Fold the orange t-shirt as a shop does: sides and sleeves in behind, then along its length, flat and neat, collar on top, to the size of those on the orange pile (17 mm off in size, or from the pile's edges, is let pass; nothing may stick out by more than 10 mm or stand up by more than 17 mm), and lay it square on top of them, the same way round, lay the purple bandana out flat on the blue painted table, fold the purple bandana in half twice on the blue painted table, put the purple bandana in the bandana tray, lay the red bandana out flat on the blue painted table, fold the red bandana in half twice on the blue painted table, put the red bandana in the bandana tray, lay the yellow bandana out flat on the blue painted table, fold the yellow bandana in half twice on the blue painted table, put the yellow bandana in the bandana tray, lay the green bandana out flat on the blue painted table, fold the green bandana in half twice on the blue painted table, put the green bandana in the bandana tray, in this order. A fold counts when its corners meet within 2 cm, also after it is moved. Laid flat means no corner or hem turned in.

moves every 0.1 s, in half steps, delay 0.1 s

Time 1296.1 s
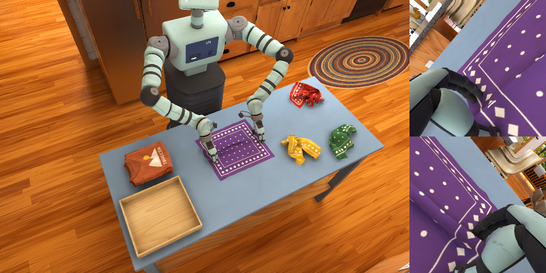C556 R509816428500600499546499411048t512506605i517566605m504567605e437732456 L572816461500600500454500589046t512491604i518433605m503432605e601733533

Lt501488499i500507499m500503500
Rt501511499i500494499m500495499 L500502500t501489499i500506499m500504500
Rt501510499i500495500m500495500 L500502500t500494500i500503500m500504500
Rt500506499i500497500m500495500 Lt500498500
Rt500503500 L498504502m500503500
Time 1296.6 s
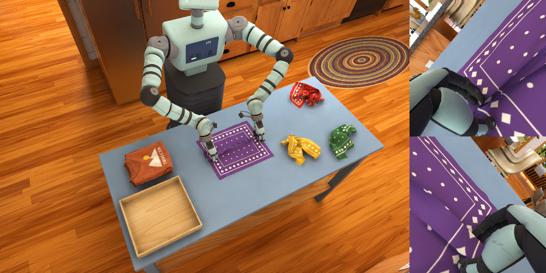C556 R509816429500600499546500411031t513515604i517556604m504561605e436732456 L572816461500600500454500589027t513479604i518441604m503436605e601733533

Ri500499500m500497500 Lt500501500
Lt500502501
Rt500500501 Li500499501
Lt500503501m500500501
Rm500499500 Lm500500501
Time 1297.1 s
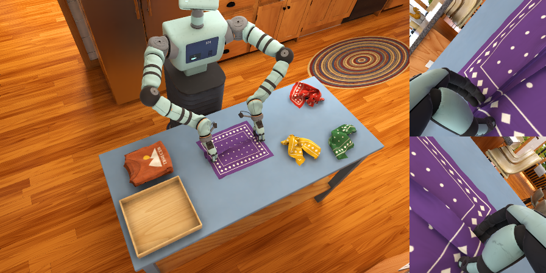C556 R509816429500600499546499411027t513517604i517554604m504558605e436732456 L572816461500600500454500589026t513479604i518441605m503439605e601733533

Ri500500501 Lt500502500i500500501m500501500
Rm500499501 Lm500501500
Rm500499501
Ri500499500m500498500
Rt500501500i500498500 Li500499500
hold
Rm500499500
hold
Rm500499500 Lt500501501
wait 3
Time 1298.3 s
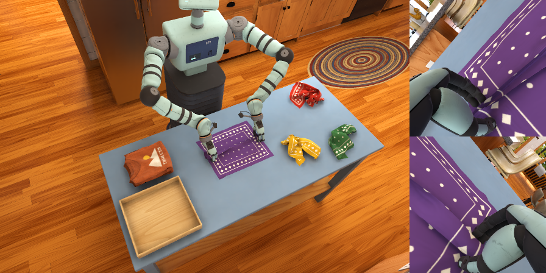C556 R509816429500600499545499411024t513517605i517553605m504555605e436732456 L572816461500600499454501589027t513480604i518442605m504439605e601733533

Rt500503500i500498500m500499500 Lt500499500i500501500m500501500
Rt500507499i500495499m500497500 Lt500495499i500504499m500503500
R500504500t501512498i500493498m500496499 L500504502t501491498i500507498m500504499
Rt501513498i500493498m500496499 Lt501490498m500504499
Rt501510498i500494498m500496499 Li500505499
Rt501507498 Lt500495499m500502500
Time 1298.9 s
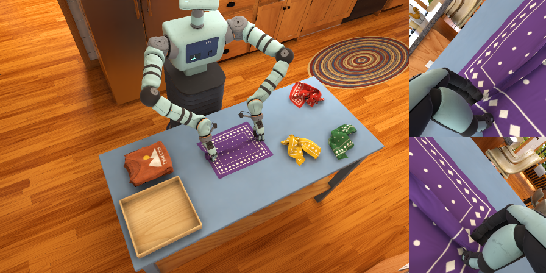C556 R509817428500600499545499411010t513526603i517546604m504550604e436732456 L573817461500600500454500589014t514472603i518448604m504443604e601734533

Ri500496500m500497500 L498502502i500502500m500502500
Rt500505499i500496499 Lt500497499i500502500m500503500
Rt500505499 L499504504t500497500i500503500
R499504504t500506499i500496499m500498500
Ri500495499
Rt501507499m500498500 L498504502t500496499i500503499m500503500
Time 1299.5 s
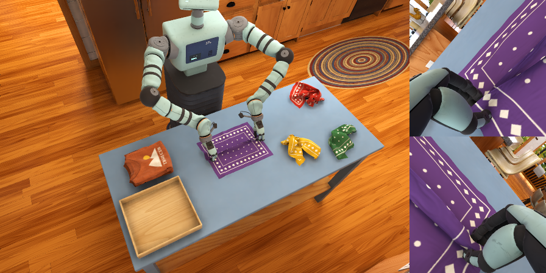C556 R510817428500600498546499411006t513528603i518545604m504547604e436732456 L573817461501600499454501589008t514469602i518451604m504446604e601734533

Rt501507498i500494498m500497499
Rt501508498 Lm500503500
Ri499494498
Rm500498500
Ri499494498 Li500503500m500502500
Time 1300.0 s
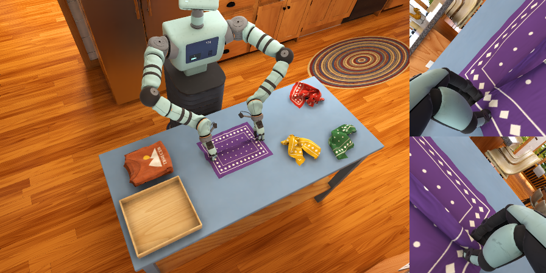C556 R509816428500600498545498411003t513529603i518544604m504545604e436732456 L573817461501600499454501589006t514468602i518452603m504448604e601734533

R498504502t501508498 L498502502t500496499
Ri500494498m500498500
Lm500502500
Lt500495499i499503499
Rt500509497i499493498m500498499 Lm500502500
hold
Li500504499m500503499
Rm500498499 Lt500495498
hold
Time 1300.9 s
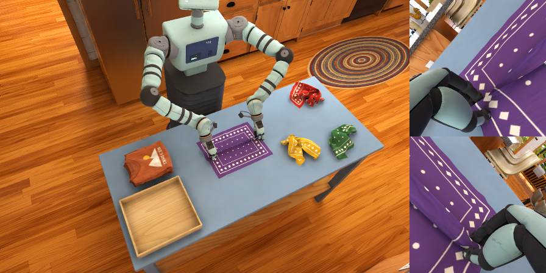C556 R510816428500600498546498411001t513529604i517543605m504544604e436732456 L572817461500600499454501589003t514467603i517453604m503450604e601734533

L498504502
Rt501510497i500492497m500497499 Lt500494498i500504499
Rt502516494i499488494m500495498 Lt501488495i500508497m500503499
Rt502518493i499487494 Lt501486495i499509497m500504499
Rm500495498 Li499509496
Lt501486494
R498500502t501519493 L500500502t501485494i500510496m501504499
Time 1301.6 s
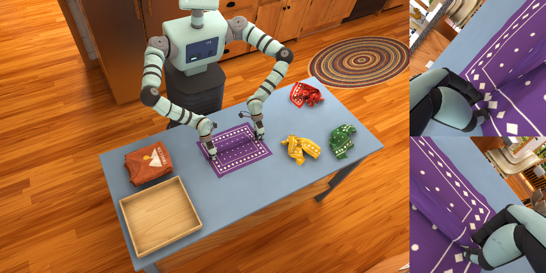C556 R510816428500600498546498411000t513529604i516542605m504543604e436732456 L572817461500600499454501589001t514466603i517454604m503452604e601734533

R498496502t501519493i499487494m500495498 L500494502i500511496
R498484500 L500484502
R498472500 L500472502m500504499
R498464502t501519493 L500462502m500504498
R499460504i496488495m501495498 L499458504500502502500t501484493i499511495
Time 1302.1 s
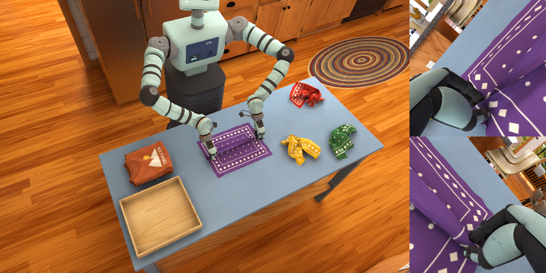C556 R509814428500600499546499411000t514530604i520541605m503542604e435730456 L573814461500600500454500589000t514466603i518454604m504453604e601731533

R498458502502500500500 L500456502m500504498
R498456502t501519492i496487494m501494497 L500458502
R498460502t502521492i498485493m501492497 L500460502
R498462500502498500500e498472502 L500462502
R498464500 L502462500
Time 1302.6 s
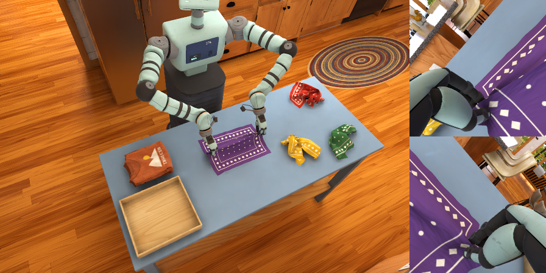C556 R509803429500600500546500411000t513530604i518541605m504542605e433723457 L573803461499600500454500589000t514466603i517454604m504453604e603724535

R498464500500500500500 L502464500
R500464500500502500500 L502464500e498476500
R502462500 L504462500
R502462498 L504462498500502500500
R502462498500502500500 L505462495
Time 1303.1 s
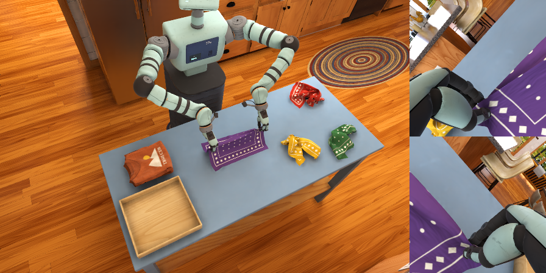C556 R509793428500600500546500411000t513530605i517542605m505542605e432716457 L573793461499600500454500589000t514466603i517454604m504453604e603718537

R502462498 L505462495
R501462496 L505464495500502500500
R501466496500502500500 L505466495
R502470498 L506470497
R502472498 L504474498
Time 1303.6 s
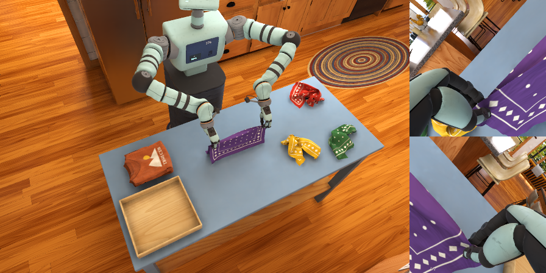C556 R510784427500600500544500410000t513530605i517542605m505541605e431711458 L575784459499600500456500590000t514466603i517454604m504453604e604713538

R500476498 L504476498
R500482500 L502482498
R500488500 L502488500500502500500
hold
R498496502 L500496502
